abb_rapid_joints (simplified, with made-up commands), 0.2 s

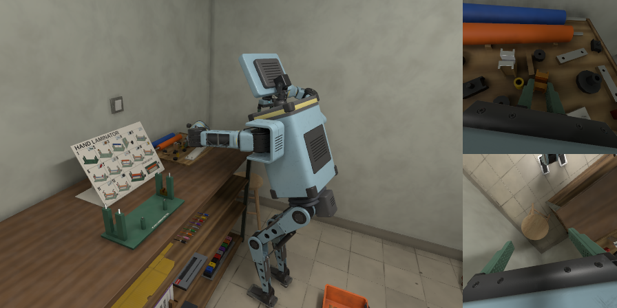R joints 152 70 -106 122 -70 99 -118, 386 -333 221, 1 0 -100, 17 99 1, 110. L joints 108 20 -97 76 42 -55 -111, 716 91 29, 71 -6 -71, -9 -100 -1, 24. Torso joints 416. Base. Camera -516 1241 719, 55 -73 -41, -79 -62 5
T_ROB_R: MoveAbsJ [152.5,70.1,-105.5,122.2,-69.5,99.3,-118.0], v10, fine, tool0;
T_ROB_R: g_MoveTo 110.0;
T_ROB_L: MoveAbsJ [107.7,20.2,-97.4,76.0,42.4,-55.2,-110.9], v10, fine, tool0;
T_ROB_L: g_MoveTo 23.7;
Set_torso [416.1];
Set_base [0.0,0.0,0.0];

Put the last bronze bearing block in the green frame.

T_ROB_R: MoveAbsJ [152.5,70.1,-105.5,122.3,-69.5,99.3,-117.9], v10, fine, tool0;
T_ROB_L: MoveAbsJ [108.9,20.8,-96.8,77.1,43.6,-56.3,-111.5], v30, fine, tool0;
T_ROB_L: g_MoveTo 0.0;
Set_base [0.0,-0.1,0.0];
